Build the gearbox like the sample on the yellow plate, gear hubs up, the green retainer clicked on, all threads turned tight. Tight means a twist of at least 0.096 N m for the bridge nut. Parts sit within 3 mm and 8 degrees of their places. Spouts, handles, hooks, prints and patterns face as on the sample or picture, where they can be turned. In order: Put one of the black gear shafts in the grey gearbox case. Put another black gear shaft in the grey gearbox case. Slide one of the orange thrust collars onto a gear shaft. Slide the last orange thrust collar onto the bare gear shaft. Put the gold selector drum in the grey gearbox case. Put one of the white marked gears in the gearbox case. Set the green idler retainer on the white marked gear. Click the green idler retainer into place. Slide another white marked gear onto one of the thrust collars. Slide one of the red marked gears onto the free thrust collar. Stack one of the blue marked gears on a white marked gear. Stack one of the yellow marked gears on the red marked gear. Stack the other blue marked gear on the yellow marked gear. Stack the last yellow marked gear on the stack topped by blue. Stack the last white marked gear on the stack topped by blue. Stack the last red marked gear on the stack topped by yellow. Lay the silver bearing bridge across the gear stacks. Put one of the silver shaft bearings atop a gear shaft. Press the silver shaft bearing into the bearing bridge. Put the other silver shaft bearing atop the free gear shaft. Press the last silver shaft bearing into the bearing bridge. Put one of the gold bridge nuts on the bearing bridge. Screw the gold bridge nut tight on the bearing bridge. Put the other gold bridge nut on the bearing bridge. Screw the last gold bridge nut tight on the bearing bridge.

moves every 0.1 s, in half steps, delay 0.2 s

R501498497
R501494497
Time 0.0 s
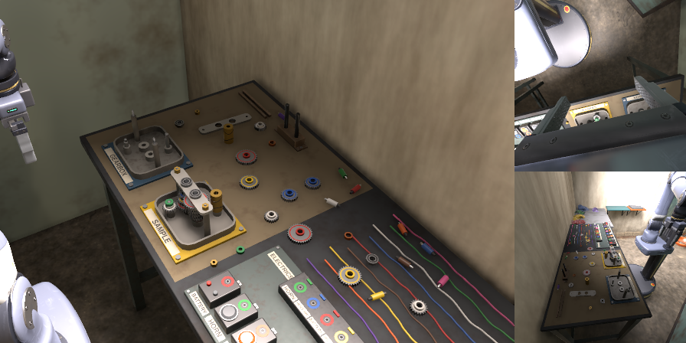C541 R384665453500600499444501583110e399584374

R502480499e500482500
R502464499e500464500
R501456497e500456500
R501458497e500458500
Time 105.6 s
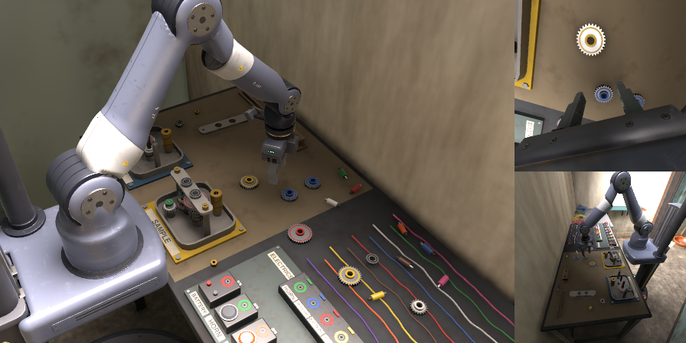C541 R519719491499600500533500594053e476597459

R505514497
hold
hold
hold
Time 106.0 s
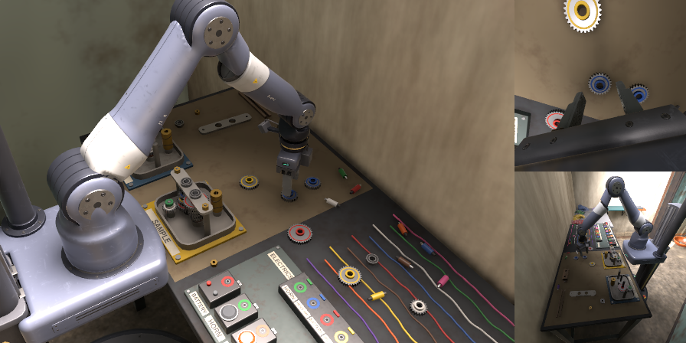C541 R523724490500600500532500595053e479600459

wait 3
R497498499
hold
hold
R499500498
hold
R499504498
R499512498
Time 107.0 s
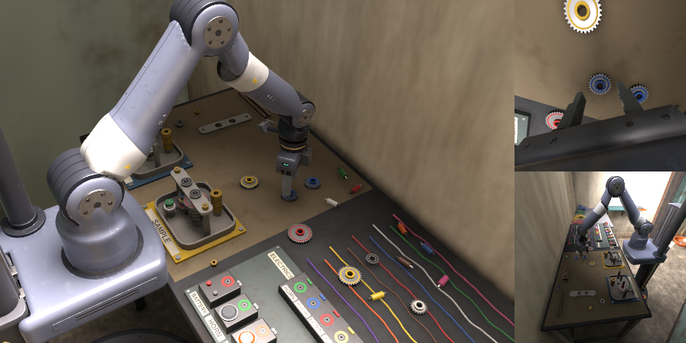C541 R523724490500600500532500595053e479600460

R499522498
R499532498
R498532496
R499526498
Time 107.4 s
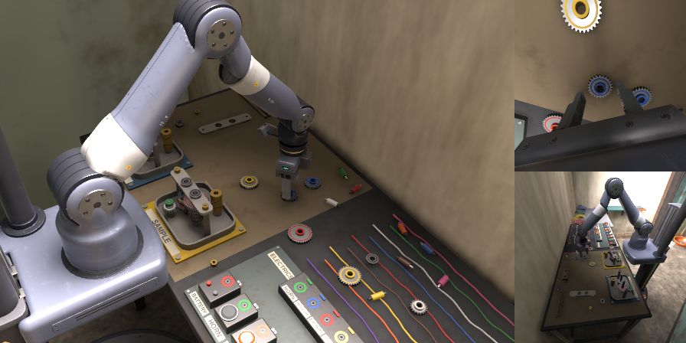C541 R523729490500600500532500595053e481603461

R499516498
hold
hold
R499498498502500499460
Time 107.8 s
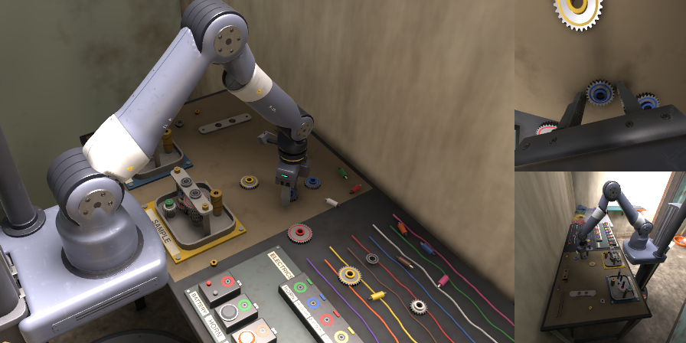C541 R523733490500600500532500595053e483605462

R499498498500500500460
R499498498500500500460
R497498499500500500460
R497498499500500500490
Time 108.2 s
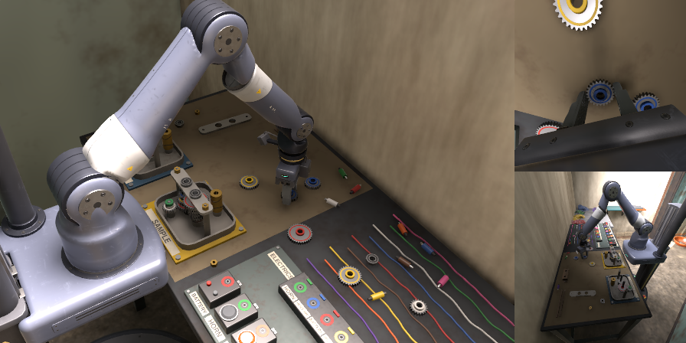C541 R523733490500600500532500595040e483605462

R499498498500500500490
R499498498500500500490
hold
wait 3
R499486498
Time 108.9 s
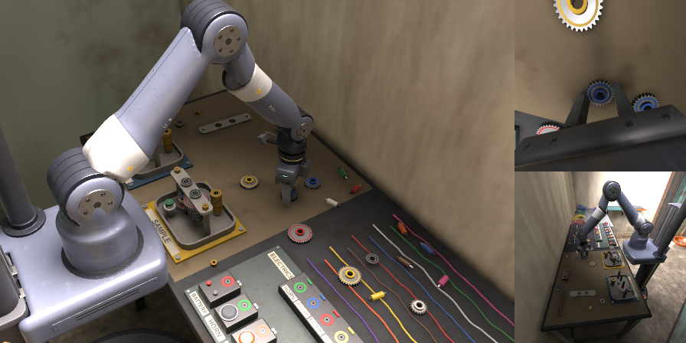C541 R523733490500600500532500595039e483605462

R497470499
R488452502
R476440506
R461450512
R449468516501502502500
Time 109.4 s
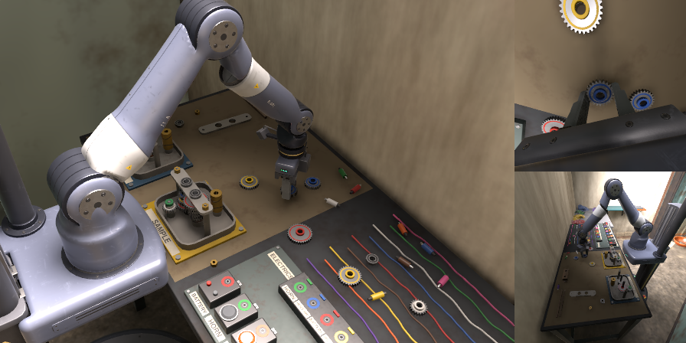C541 R522727490500600500532500595039e480601461

R431474524
R417474527
R407474530
R402472533500502500500
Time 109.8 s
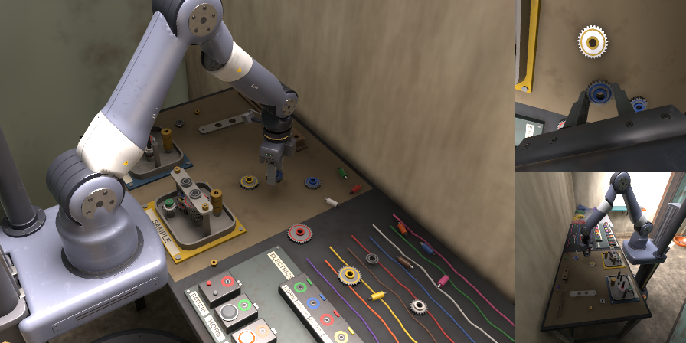C541 R509718495500600500533500594039e468592461

R400472533
R400472533501502502500
R402472533501502502500
R400470533501502502500
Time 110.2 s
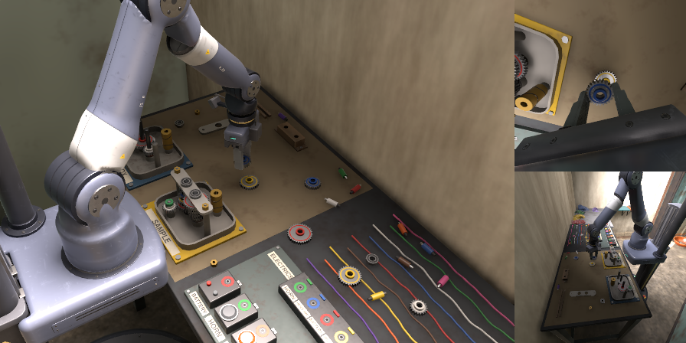C541 R488713502501600500534500594039e454586462

R400472533501502502500
R400472533
R400472533501502502500
R403472534
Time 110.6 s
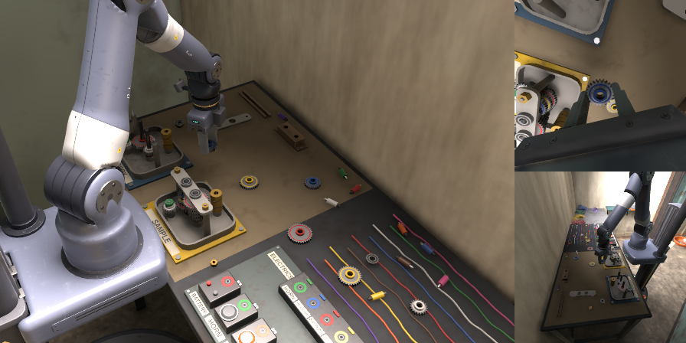C541 R469707508500600500535500594039e445583461

R413476529500502500500
R423478526
R433484523
R439488522499502503500
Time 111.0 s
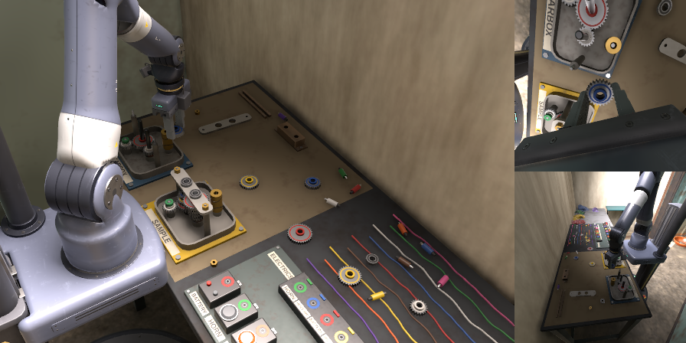C541 R446701516501600500537500593039e432580460

R446494518
R453500514
R466510509
R484518504
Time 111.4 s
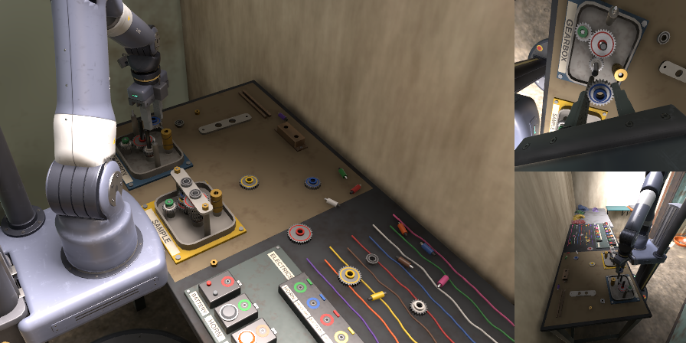C541 R433700520500600499538501593039e428581462

R496514500
hold
hold
hold
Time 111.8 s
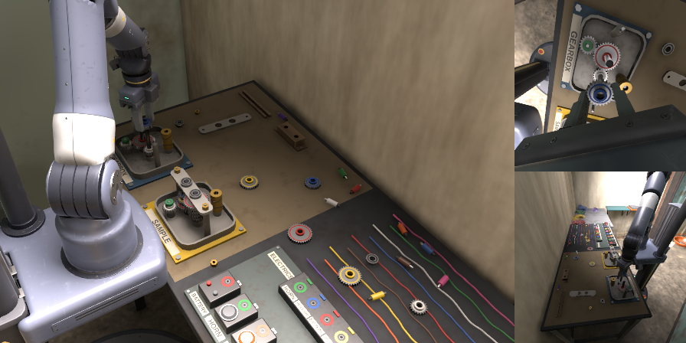C541 R429703522500600499538501593039e427582465

hold
hold
R502498499
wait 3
R503504496
R503512496
R501516497
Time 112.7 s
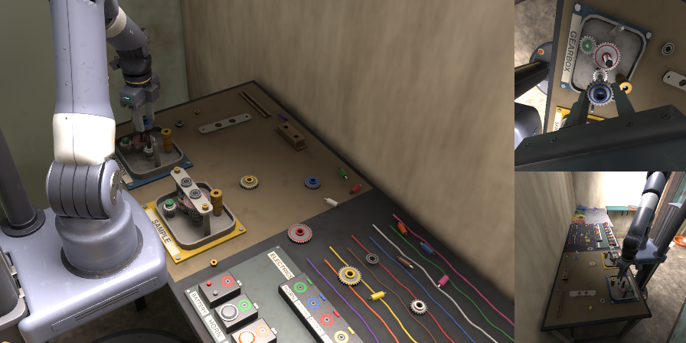C541 R430703522500600499538501593039e427582465

R501518497
R501524497
R502532499
R501542497
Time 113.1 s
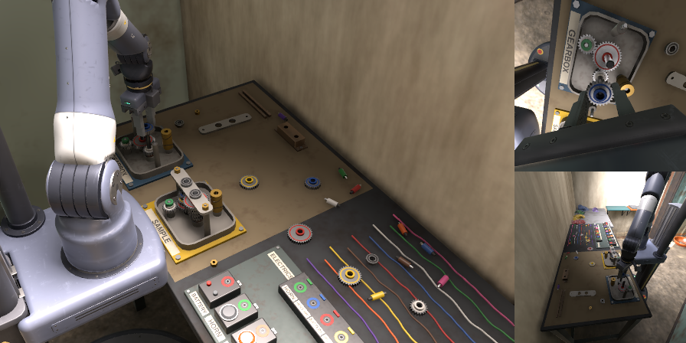C541 R430708521500600499538501593039e427584468

R501548497
R501542497
R499532498
R499522498
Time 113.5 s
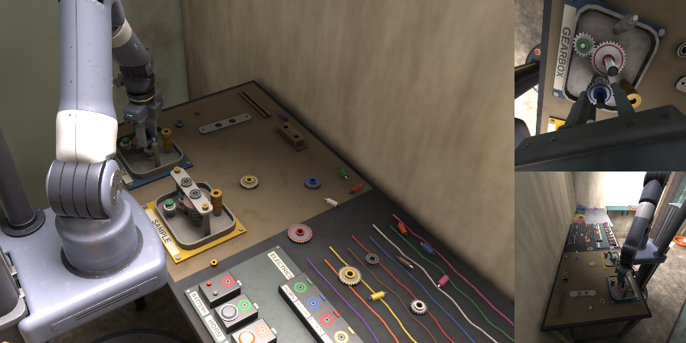C541 R430717521500600499538501593039e428588475

R501514497
R502506499
hold
hold
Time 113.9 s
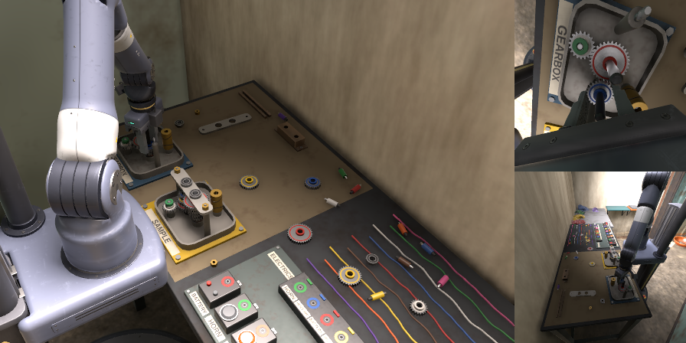C541 R430721521500600500538500593039e428590478

R501502497500500500510
R501502497500500500508
hold
hold
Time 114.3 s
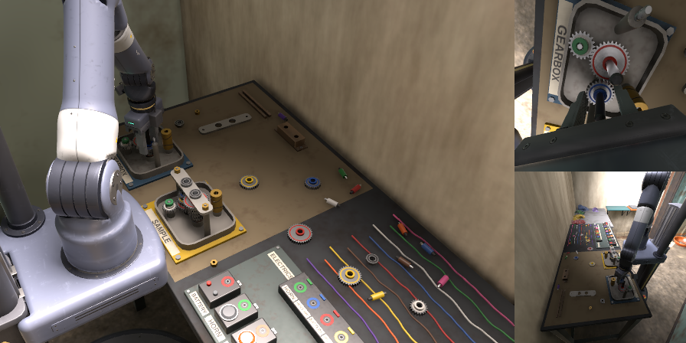C541 R430721521500600499538501593047e428590478

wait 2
R500486500
R500468500
R501440497
R501420497
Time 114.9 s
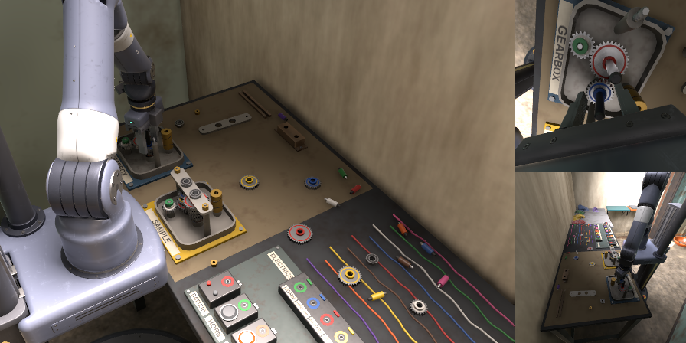C541 R430718522500600499538501593047e428589476

R505410497
R511416494500500500514
R527444490
R543476486500502500500
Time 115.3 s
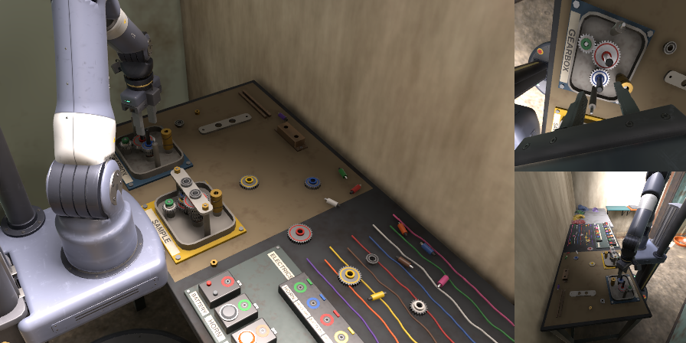C541 R431702521500600500538500593047e427583466

R562502480
R577516474
R590526470502502499500
R598532467
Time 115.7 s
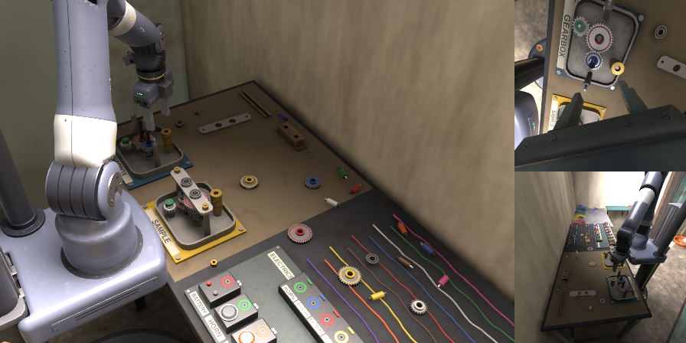C541 R443699517500600500538500592061e432580460

R602536466499502498500
R600536467499504498500
R598536467
R602538466
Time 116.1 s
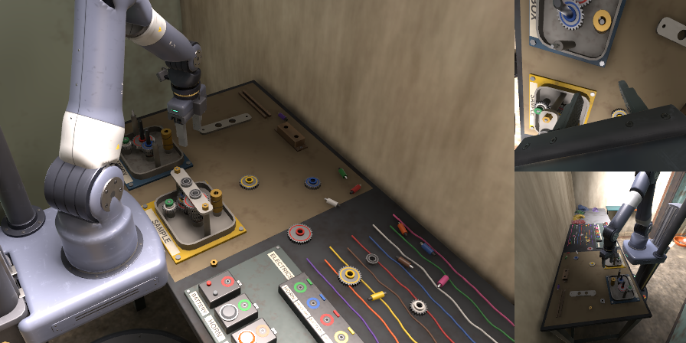C541 R465706511500600500540500592061e443583462

R601536468500502500500
R598538467
R589542470501502497500
R573546475
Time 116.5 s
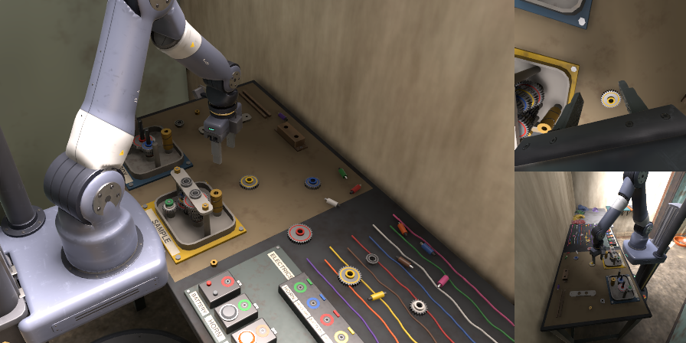C541 R486715504499600500542500591061e457588464

R543540483499502498500
R520530491
R505516497
hold
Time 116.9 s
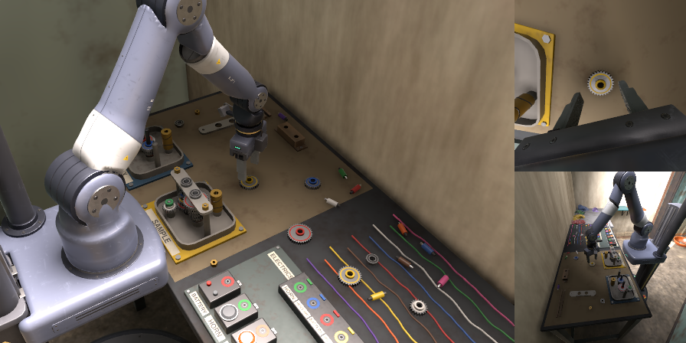C541 R497723501500600500543500590061e466594466

hold
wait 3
R497498499
hold
hold
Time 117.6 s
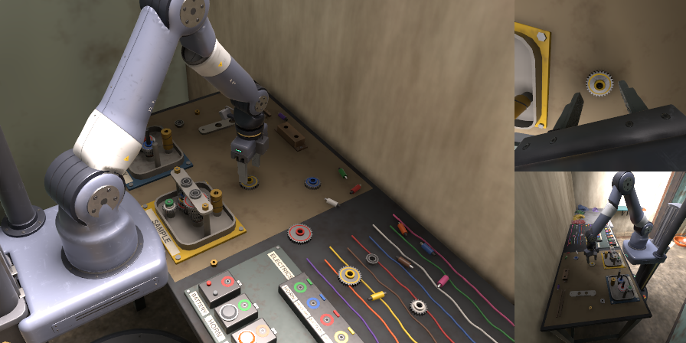C541 R497724501500600500543500590061e466595467

hold
R498508496
R498518496
R501528497
R501532497
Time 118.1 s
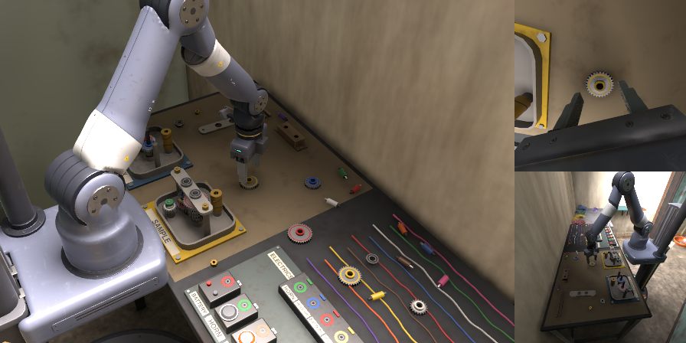C541 R497725501500600500543500590061e466595467

R499530498
R499522498
R499512498
hold
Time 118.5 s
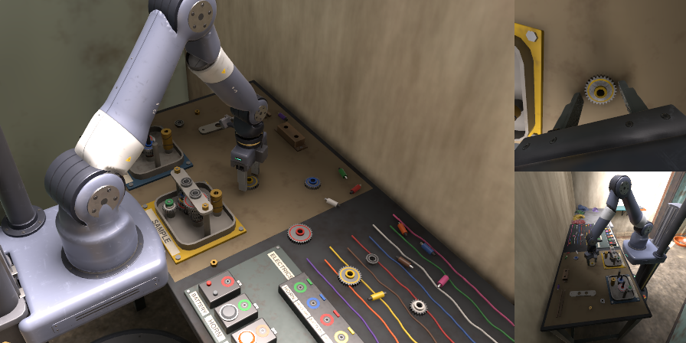C541 R497731501500600500543500590061e469599470

hold
R499498498500498500460
R499498498500498500460
R499498498500500500460
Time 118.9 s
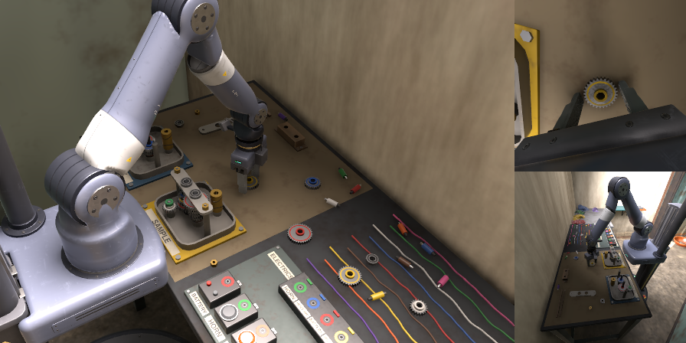C541 R497733501500600500542500591060e470600471

R499498498500500500460
R499498498500500500490
R499498498500500500490
R499498498500500500490
hold
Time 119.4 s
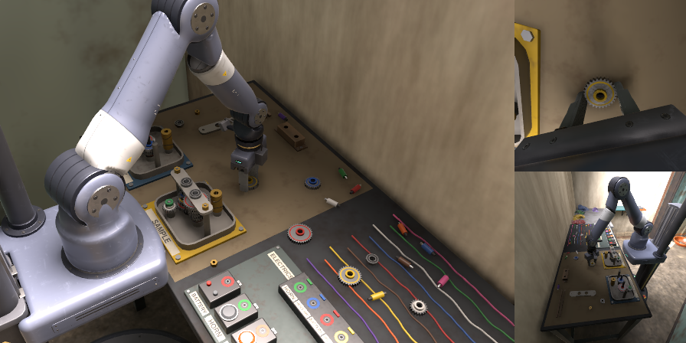C541 R497733501500600500542500591047e470600471

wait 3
R501488497
R499472498
R492450502
R481436508
R457438517
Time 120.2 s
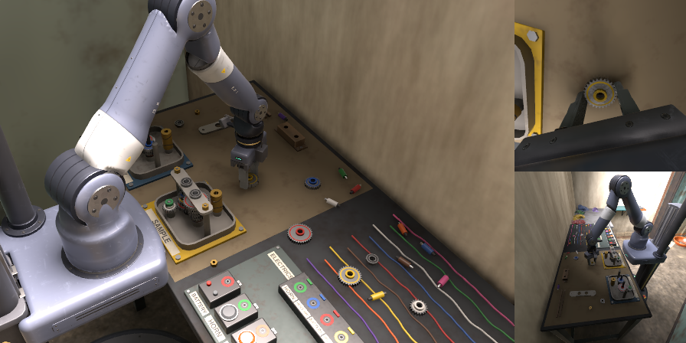C541 R497729501500600500542500591047e469598470

R432450525
R416460534500498500500
R410464535
R408466536501498502500
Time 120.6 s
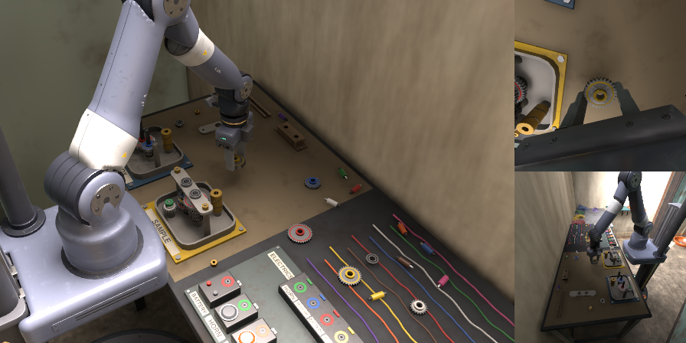C541 R483716506501600499542500591047e455589466

R408468536501498502500
R409466538
R409466538501498502500
R409466538
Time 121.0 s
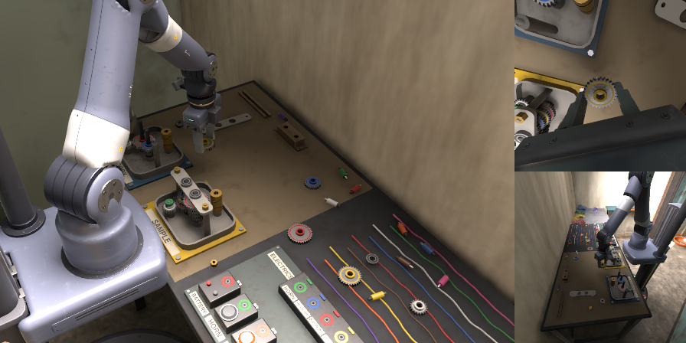C541 R463709515501600499541500591047e443585466

R408468536501498502500
R408468536
R409470538500498500500
R418476533500498500500
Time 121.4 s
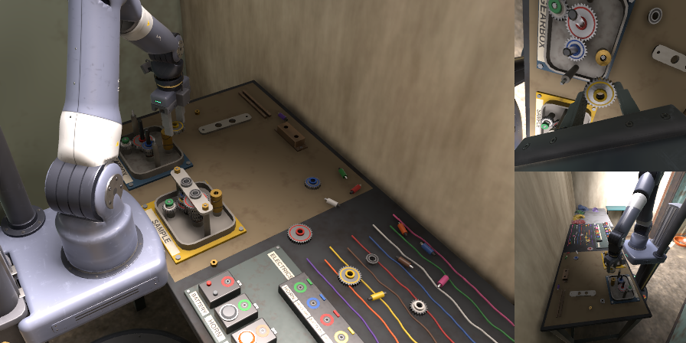C541 R443702523500600500539500592047e433583466

R430484526
R442494522501498502500
R451504519
R470514512
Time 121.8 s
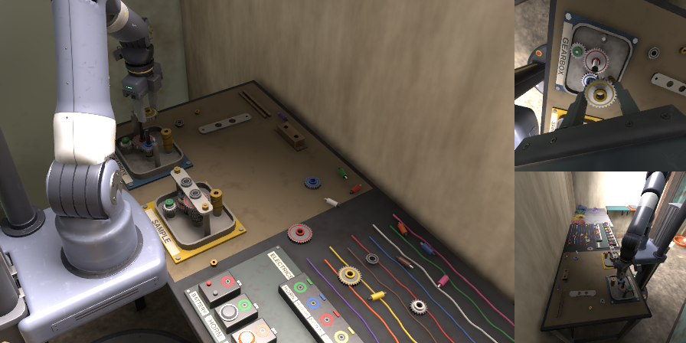C541 R428699529501600500538500593047e426583467

R487518505
R496514500
hold
R501498497500500500500
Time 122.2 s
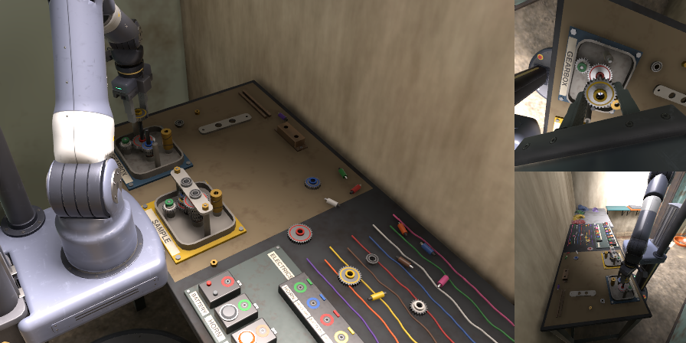C541 R423702531500600500538500593047e424585470

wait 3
R502498499
hold
R504498498
hold
hold
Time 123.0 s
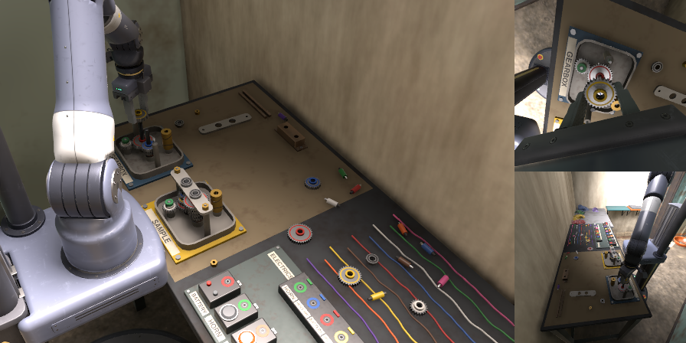C541 R423703531500600500538500593047e424585471

hold
R501504497
R501510497
R501514497
R501518497
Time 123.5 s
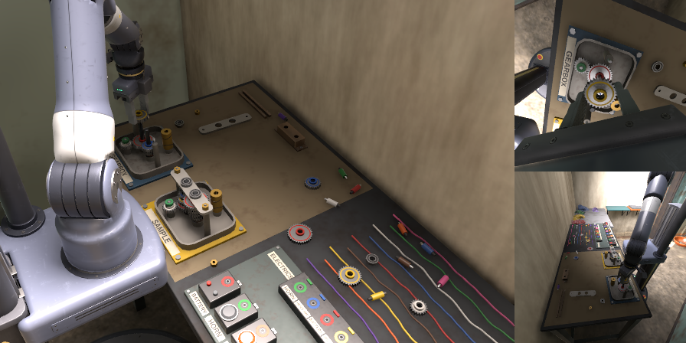C541 R424703531500600500538500593047e424586471

R501526497
R501532497
R501540497
R499546498
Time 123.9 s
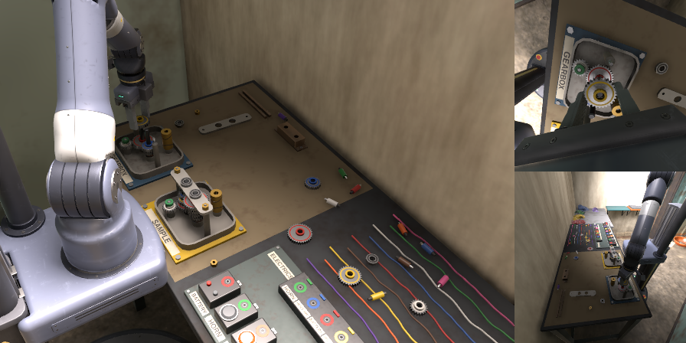C541 R424710531500600500538500593047e424588475

R499542498
R501532497
R501522497
R501514497
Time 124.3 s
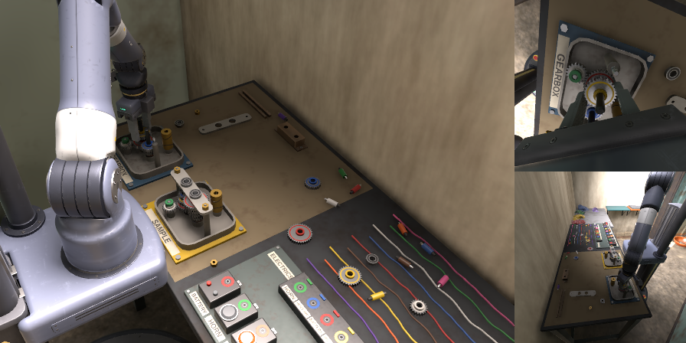C541 R424718531500600500538500593047e424592480

R501506497
hold
hold
R501502497500498500510
R501502497500498500508
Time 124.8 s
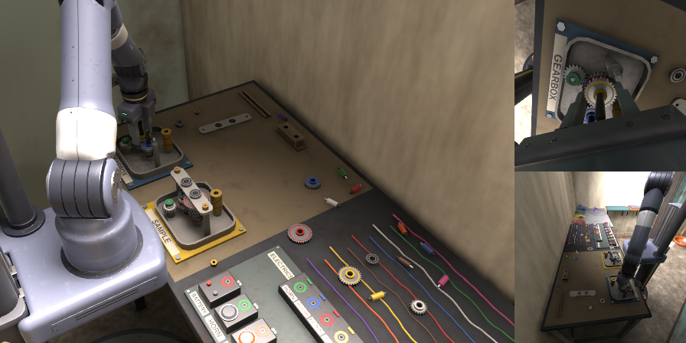C541 R424721531500600500538500593047e424594482

hold
hold
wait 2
R500486500
R500470500
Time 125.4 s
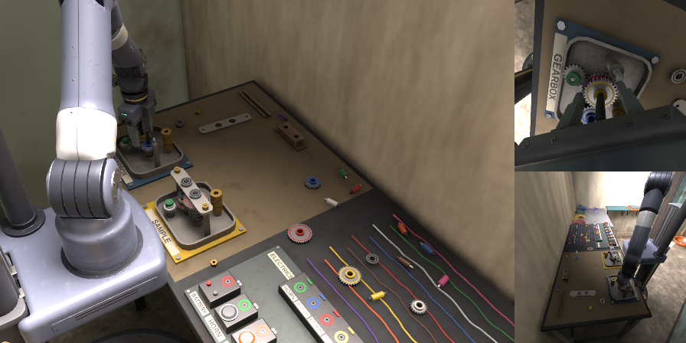C541 R424721531500600500537500593055e424594482

R501444497
R501424497
R503414496
R509414495498500501497
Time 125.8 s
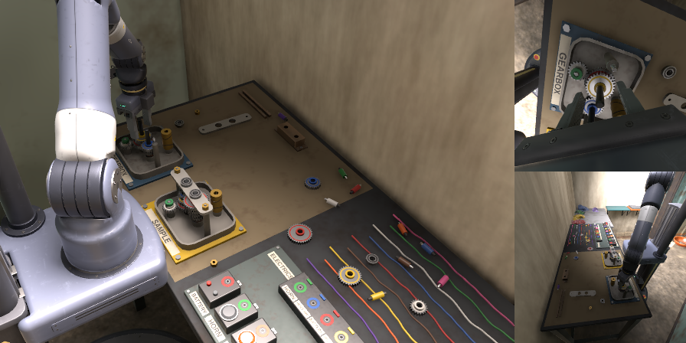C541 R424712531500600500537500593055e424590478

R529440491
R551468486500500500500
R577496479
R593512475
